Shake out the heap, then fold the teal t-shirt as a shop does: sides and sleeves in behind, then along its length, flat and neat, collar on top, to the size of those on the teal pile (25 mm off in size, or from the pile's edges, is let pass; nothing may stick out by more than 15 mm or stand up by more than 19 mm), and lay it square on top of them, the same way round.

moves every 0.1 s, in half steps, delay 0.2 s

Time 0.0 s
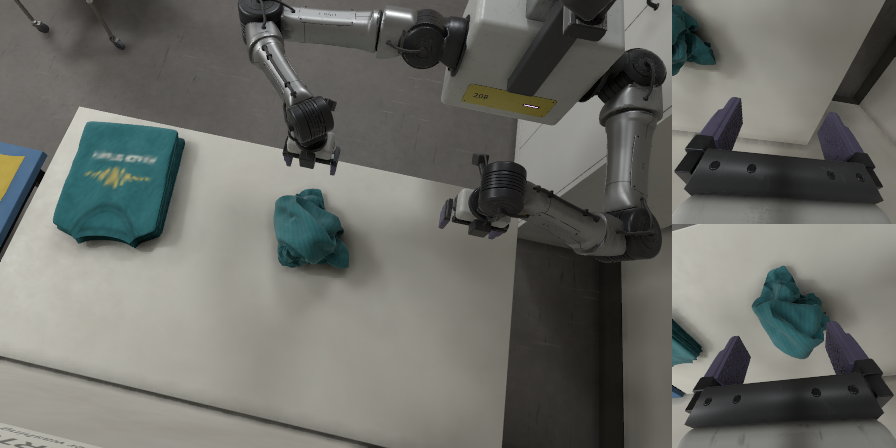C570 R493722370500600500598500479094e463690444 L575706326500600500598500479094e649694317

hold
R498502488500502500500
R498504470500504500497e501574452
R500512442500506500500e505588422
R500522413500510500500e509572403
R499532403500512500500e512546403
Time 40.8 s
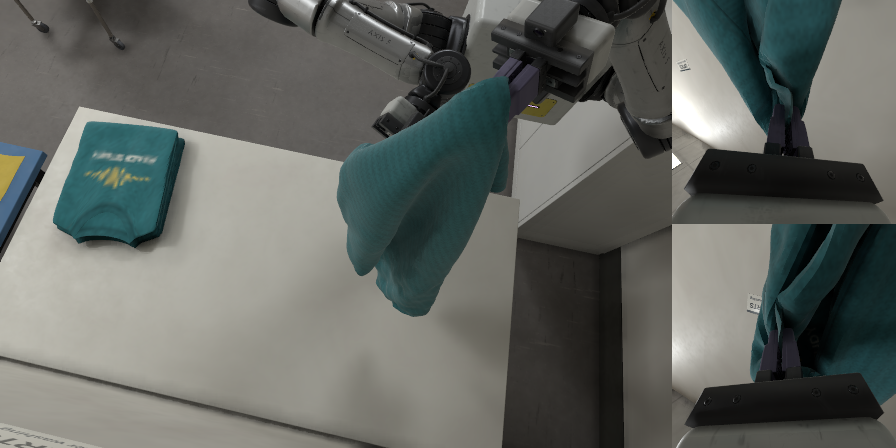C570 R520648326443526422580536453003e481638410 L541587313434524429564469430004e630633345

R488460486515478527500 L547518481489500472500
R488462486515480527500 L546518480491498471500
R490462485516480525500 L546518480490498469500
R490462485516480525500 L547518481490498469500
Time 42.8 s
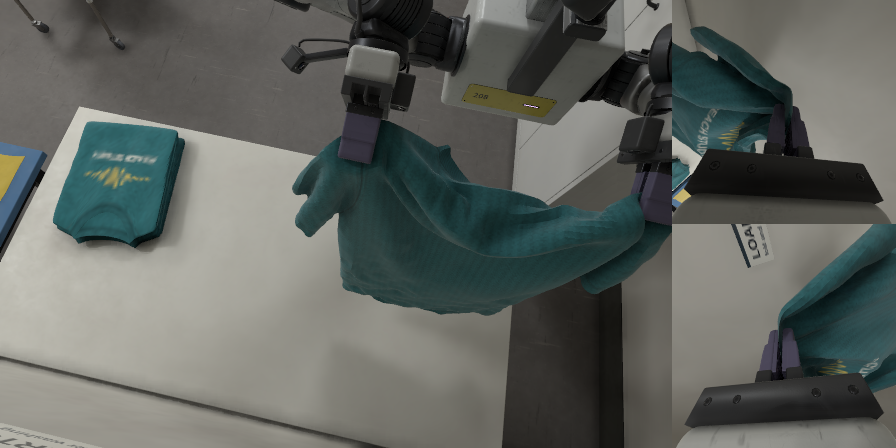C570 R509609311480541411514591539003e484633413 L590606293478543412495410457004e667634332

L502502499499500498500
R500500500
hold
hold
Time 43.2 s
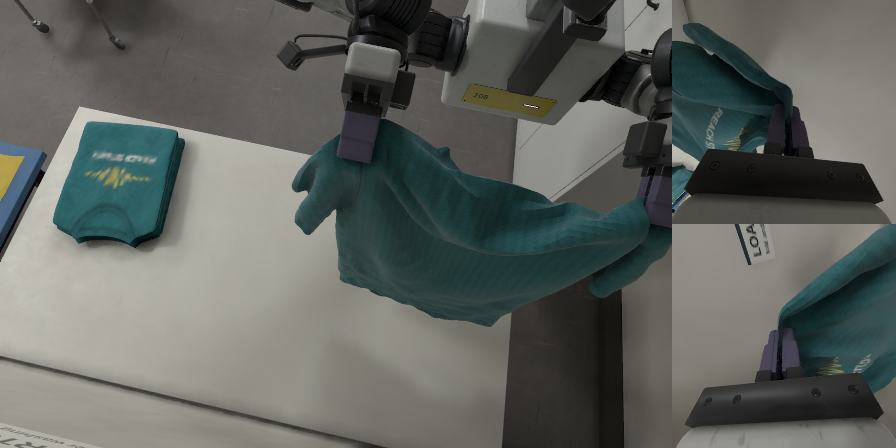C570 R508607310481542411509591541003e485632412 L592607292480542412491409459004e668634332

hold
hold
hold
hold
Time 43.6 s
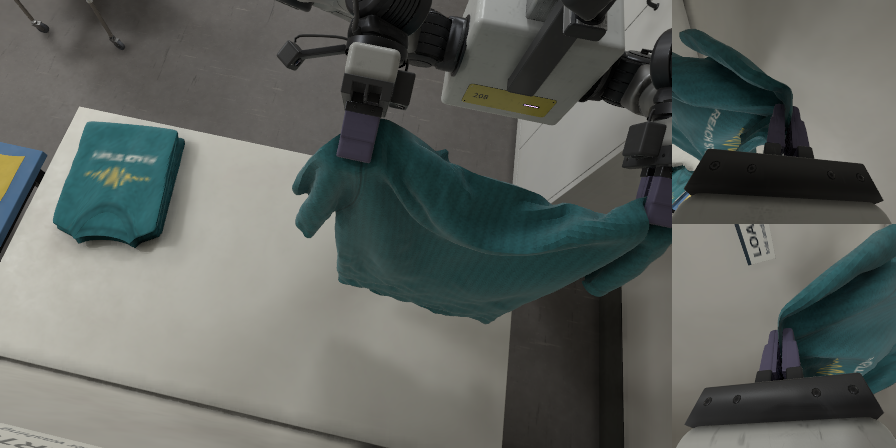C570 R508607310480542411509591541003e485632412 L592607292481542412491409459004e668634332

hold
hold
hold
hold
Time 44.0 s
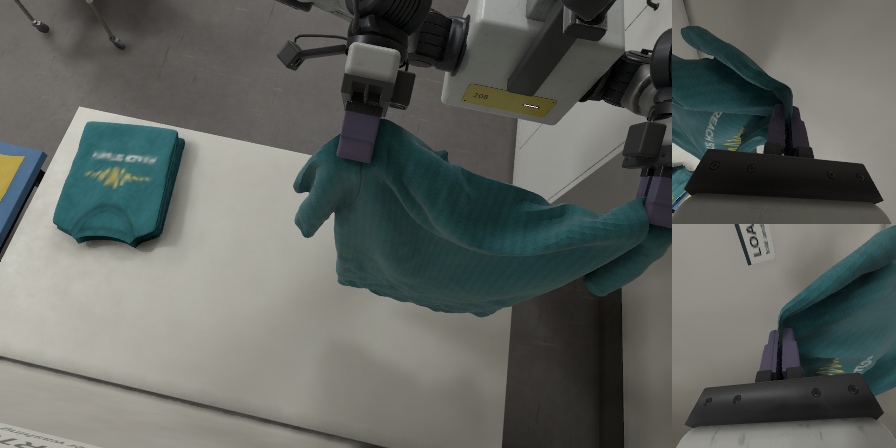C570 R508607311480542411509591541003e485632412 L592607292480542412491409459004e668634332

hold
hold
hold
hold
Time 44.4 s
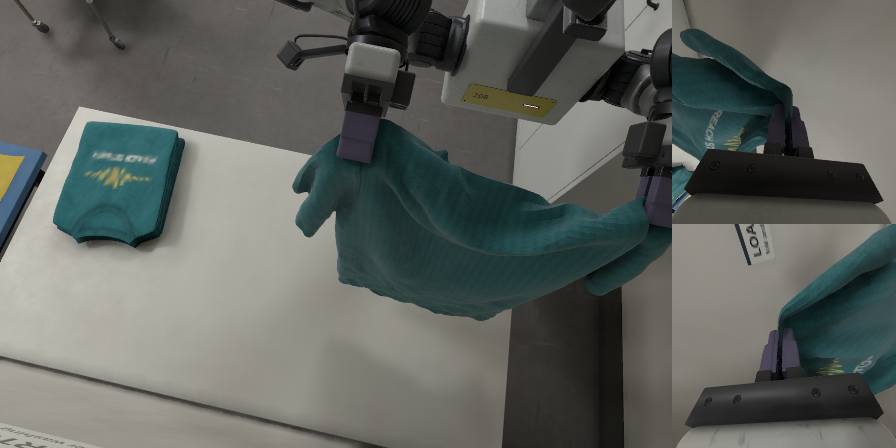C570 R508607311480542411509591541003e485632412 L592607292480542412491409459004e668634332

hold
hold
hold
hold
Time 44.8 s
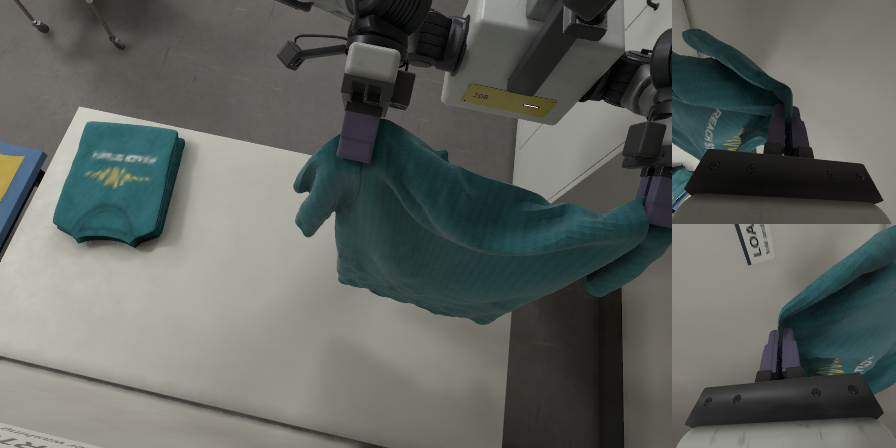C570 R508607311480542411509591541003e485632412 L592607292480542412491409459004e668634332

hold
hold
hold
hold
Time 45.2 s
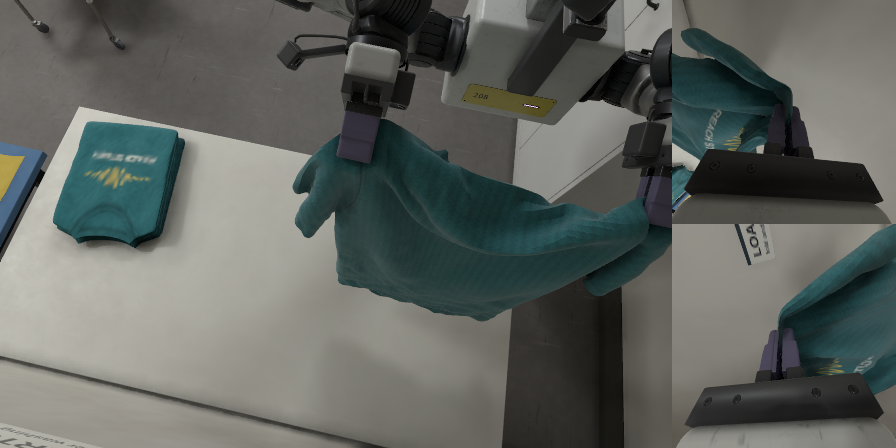C570 R508607311480542411509591541003e485632412 L592607292480542412491409459004e668634332

hold
hold
hold
hold
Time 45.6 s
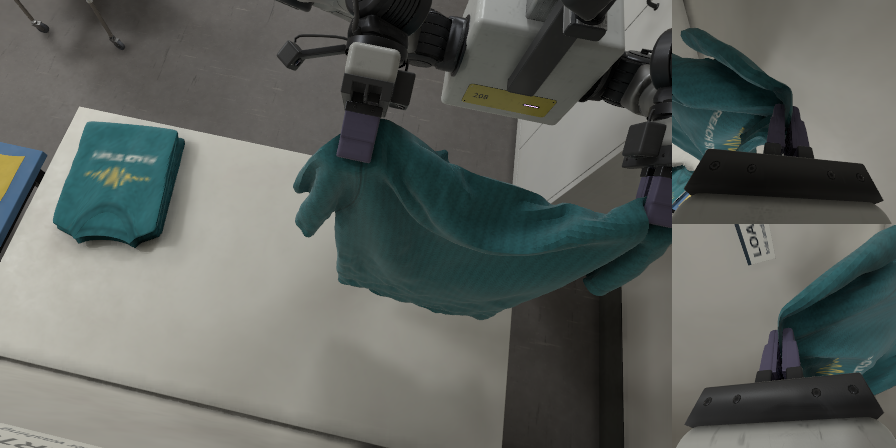C570 R508607311480542411509591541003e485632412 L592607292480542412491409459004e668634332

hold
hold
hold
hold
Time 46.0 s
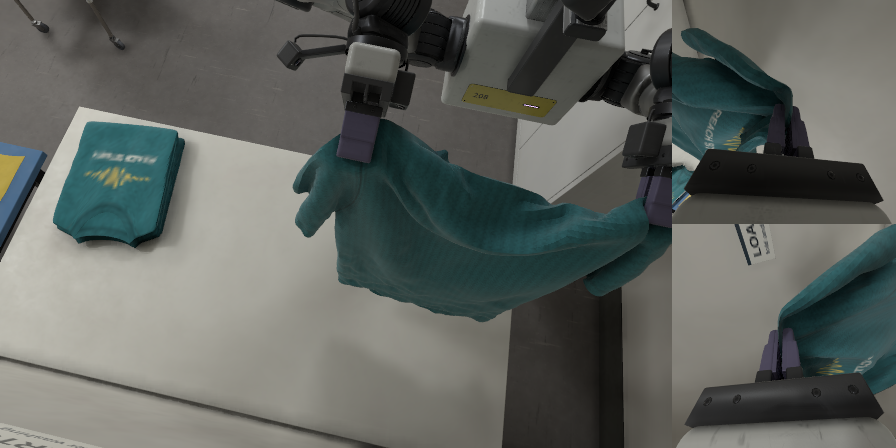C570 R508607311480542411509591541003e485632412 L592607292480542412491409459004e668634332

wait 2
R496500495 L499500496
R492502491 L495502491
R487506482498498501500 L490506482497500500500
R484508475 L488508474
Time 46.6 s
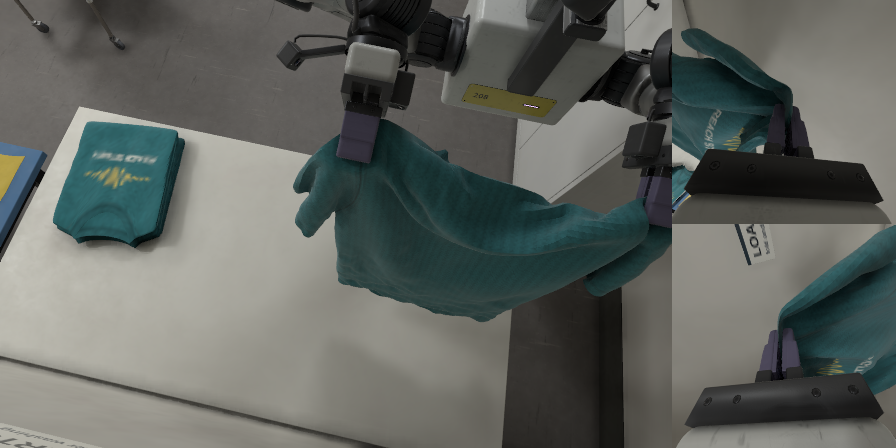C570 R508607310480542411510591541003e485632412 L592607291480542412491409459004e668634332

R477510467496500501500 L486510465496500501500
R471512459e501506483 L482512457494500502500
R465516453496500501500e502506480 L477516451
R466514450494500502500 L474516448496500501500
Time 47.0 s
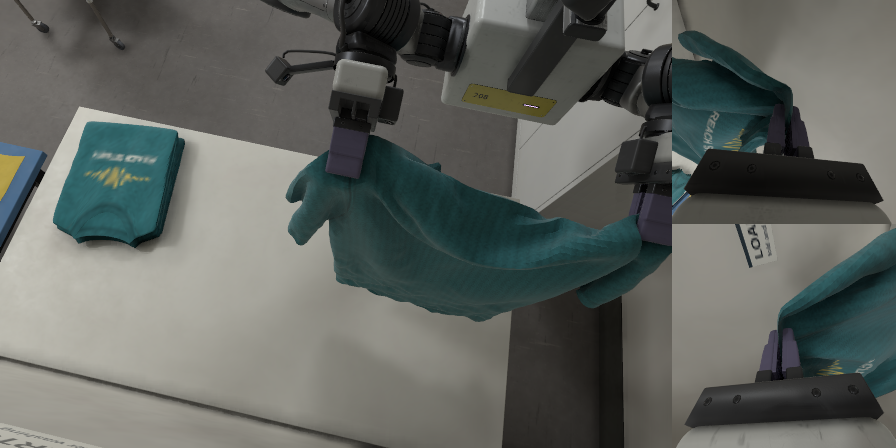C570 R505609306481541411509591540003e485634409 L590609287481541411490409460004e666636331

R464516449494500502500 L474516448493500501500
R464516449494500502500 L477518449493500501500
R464516452494500502500 L476518450494500502500
R464516452494500500500 L476514450494500502500
